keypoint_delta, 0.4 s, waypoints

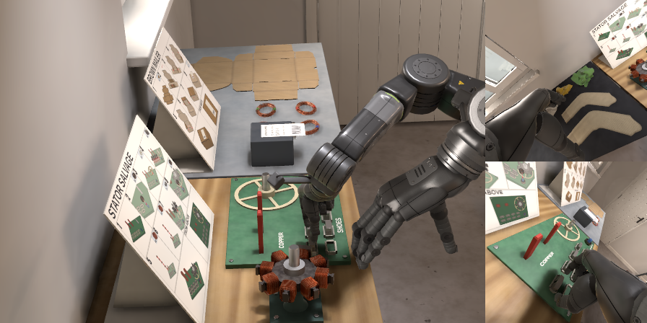R 94 866 1380, -1 100 0, -15 0 99, 26, tips 15 18 124, 15 75 125, 6 44 72, -10 41 63, -22 40 56. L 183 579 865, 1 100 0, 100 -1 2, 96, tips 15 12 123, 21 -106 124, 4 -106 125, -13 -107 122, -28 -104 102. Base. Camera 939, -2 45 89, 100 5 0

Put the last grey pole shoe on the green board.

R489463458528499506476499492t500500500i500501500m500500501r500500502l500500503 L500500500 B500500500
